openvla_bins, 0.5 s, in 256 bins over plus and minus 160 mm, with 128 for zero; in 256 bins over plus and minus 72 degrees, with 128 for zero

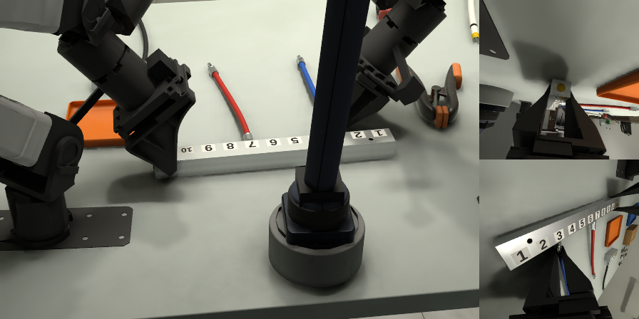R 121 -42 1029, -64 68 36, -76 -46 -47, 10. L -90 0 976, 63 58 52, -14 -57 81, 30. Camera 578, -1 -82 -58

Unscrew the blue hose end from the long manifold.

129 129 128 124 112 152 1 128 128 128 128 128 128 68
